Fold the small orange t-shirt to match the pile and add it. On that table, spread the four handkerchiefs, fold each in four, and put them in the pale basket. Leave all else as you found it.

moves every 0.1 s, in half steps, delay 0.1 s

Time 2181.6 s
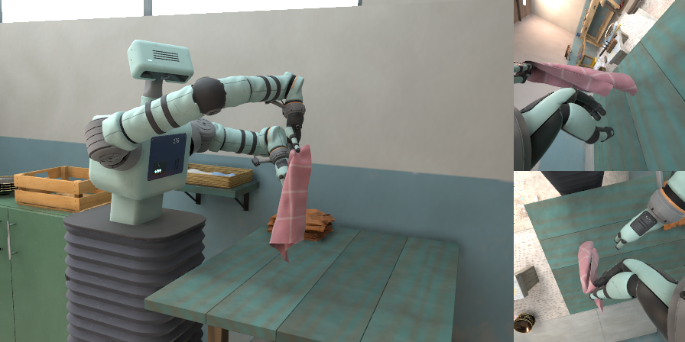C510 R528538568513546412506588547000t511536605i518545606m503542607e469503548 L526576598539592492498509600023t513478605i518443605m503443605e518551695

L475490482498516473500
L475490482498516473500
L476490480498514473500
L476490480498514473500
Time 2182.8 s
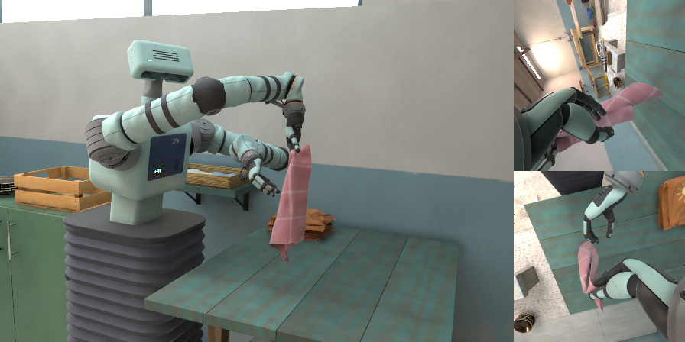C510 R528538568513546412506588547000t511536605i518545606m503542607e469503548 L513570583579551466537503593023t513478605i518443605m503443605e520561682

L487492484499508485500
L490494492499504491500
hold
hold
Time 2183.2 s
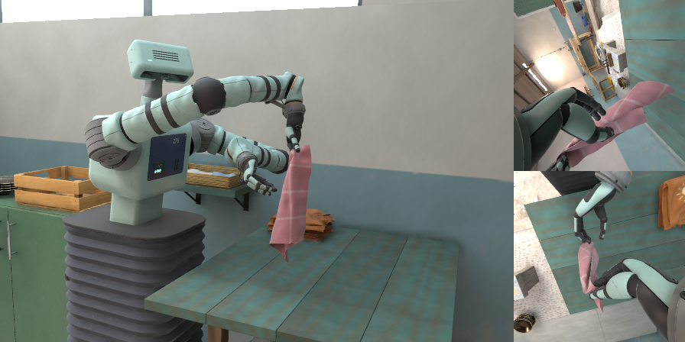C510 R528538567513546412506588547000t511536605i518545606m503542607e469503548 L511569580582543462542500591023t513478605i518443605m503443605e520562680

hold
hold
hold
L498498499
hold
L498498499
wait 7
L501496492
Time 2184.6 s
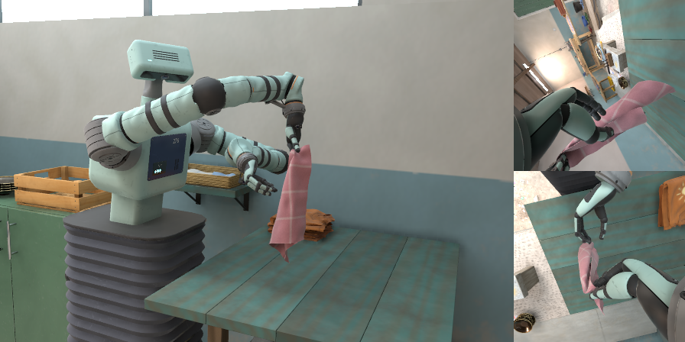C510 R528538568513546412506588547000t511536605i518545606m503542607e469503548 L512569580582543462542500591023t513478605i518443605m503443605e520562680

L504496484
L507496481
L512496479
L515496482
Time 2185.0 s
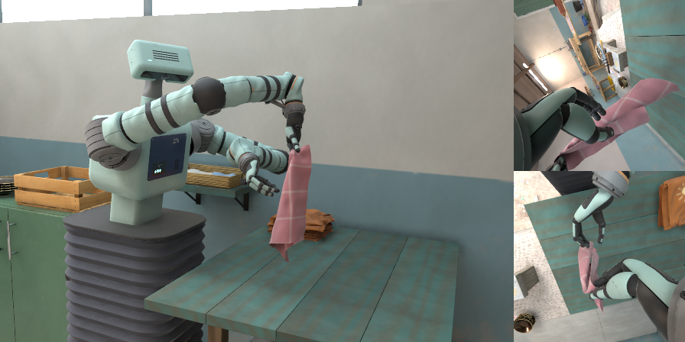C510 R528538568513546412506588547000t511536605i518545606m503542607e469503548 L514569576582543462542500591023t513478605i518443605m503443605e520561677

L515496489
L514496491
L512498492
L507498494
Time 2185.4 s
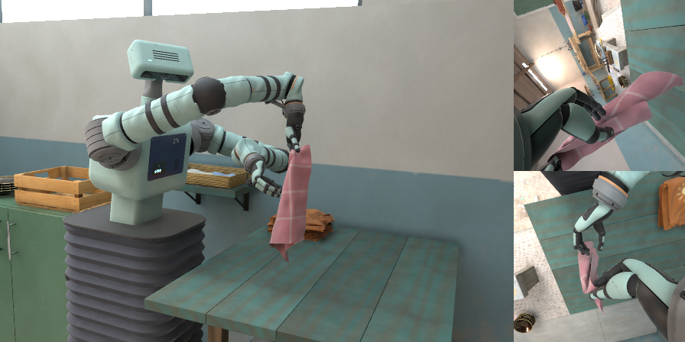C510 R528538568513546412506588547000t511536605i518545606m503542607e469503548 L518569574582543462542500591023t513478605i518443605m503443605e521560677

L504496495
L501496496
hold
hold
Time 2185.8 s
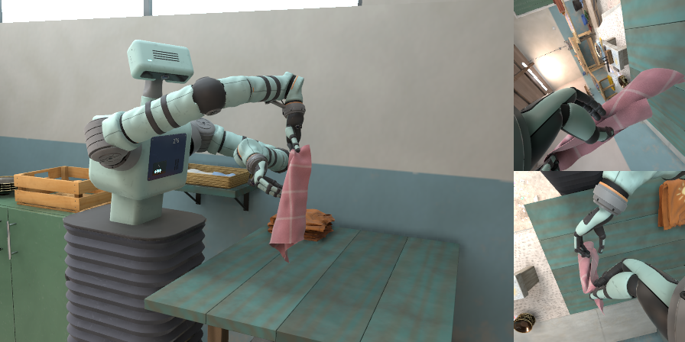C510 R528538568513546412506588547000t511536605i518545606m503542607e469503548 L519568573582543462542500591023t513478605i518443605m503443605e521560677

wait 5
L498498499500504500500
L500498500499510497500
L504498500498514495500
L507498498496518494500
